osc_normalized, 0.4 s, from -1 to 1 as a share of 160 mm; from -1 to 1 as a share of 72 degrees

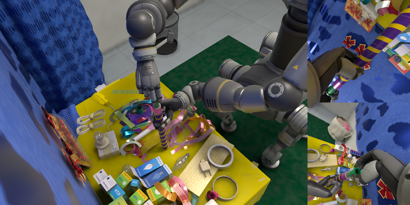R 714 -35 325, 1 -2 -100, 50 87 -1, 18, tips 12 23 104, 20 52 105, 5 54 105, -9 36 47, -19 35 43. L 723 -28 186, 76 64 10, -64 77 -2, 0, tips 12 -32 103, 20 -46 104, 4 -42 103, -8 -37 47, -18 -35 43. Camera 950 385 879, -30 -56 -77, -80 59 -11

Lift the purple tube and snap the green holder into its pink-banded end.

[0.001, -0.001, -0.016, 0.000, 0.000, 0.000, 0.92, 0.000, 0.000, 0.000, 0.000, 0.000, 0.000, 0.000, 0.000, 0.000, 0.000, 0.000, 0.000, 0.000, 0.000, 0.000, 0.000, 0.000, 0.000, 0.000, 0.000, 0.000, 1.00, 0.000, 0.000, 0.000, 0.000, 0.000, 0.000, 0.000, 0.000, 0.000, 0.000, 0.000, 0.000, 0.000, 0.000, 0.000]
